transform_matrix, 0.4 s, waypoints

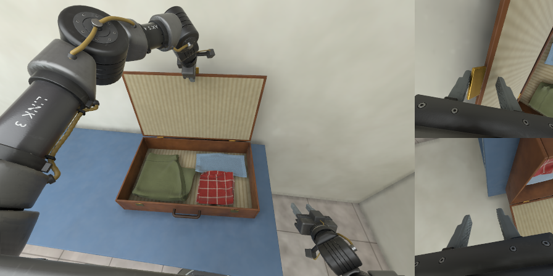R 397 -340 207, 82 2 -57, -2 100 0, 48. L 828 133 520, 64 1 -77, -77 -1 -64, 48. Base. Head 5 48. Camera 128 6 879, 67 6 -74, 9 -100 0
right matrix: -0.572 -0.017 0.820 0.397 -0.006 1.000 0.016 -0.340 -0.820 0.004 -0.572 0.207; gripper: 0.048
left matrix: 0.016 -0.770 0.638 0.828 -1.000 -0.011 0.011 0.133 -0.002 -0.638 -0.770 0.520; gripper: 0.048
base: 0.000 0.000 0.000
head: 0.088 0.839

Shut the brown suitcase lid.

left matrix: 0.016 -0.776 0.630 0.816 -1.000 -0.012 0.010 0.134 0.000 -0.630 -0.777 0.519; gripper: 0.043
